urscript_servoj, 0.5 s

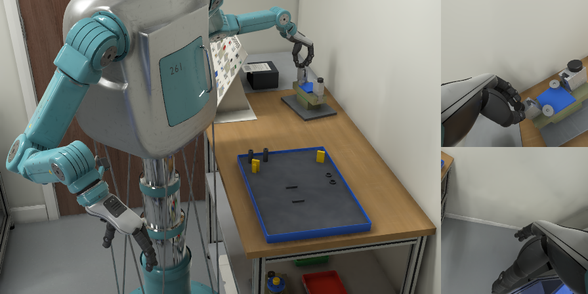R joints -22 29 46 124 53 -83 -15, 287 -482 1093, 0 0 -100, 100 0 0, 96, tips 15 -12 123, 21 106 124, 4 106 125. L joints -31 41 62 69 48 -53 -3, 122 783 1011, -1 0 -100, -55 -83 1, 21, tips 15 -29 124, 24 -65 125, 6 -65 126. Torso joints 514. Base. Camera 910 -1150 1888, -44 73 -52, 86 51 -1
servoj([-0.3885, 0.5040, 0.8011, 2.1574, 0.9212, -1.4481, -0.2616]) # right
rq_move(0) # right
set_thumb([0.015, -0.012, 0.123]) # right
set_index([0.021, 0.106, 0.124]) # right
set_middle([0.004, 0.106, 0.125]) # right
servoj([-0.5381, 0.7083, 1.0795, 1.2127, 0.8423, -0.9276, -0.0528]) # left
rq_move(199) # left
set_thumb([0.015, -0.029, 0.124]) # left
set_index([0.024, -0.065, 0.125]) # left
set_middle([0.006, -0.065, 0.126]) # left
set_torso([0.514])
set_base([0.000, 0.000, 0.0000])

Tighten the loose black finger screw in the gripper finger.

servoj([-0.3881, 0.5050, 0.8022, 2.1588, 0.9226, -1.4502, -0.2600]) # right
servoj([-0.1271, 0.6782, 0.9517, 1.2212, -0.0759, -1.4102, 1.1213]) # left
rq_move(188) # left
set_thumb([0.015, -0.027, 0.124]) # left
set_index([0.024, -0.067, 0.125]) # left
set_middle([0.006, -0.067, 0.125]) # left
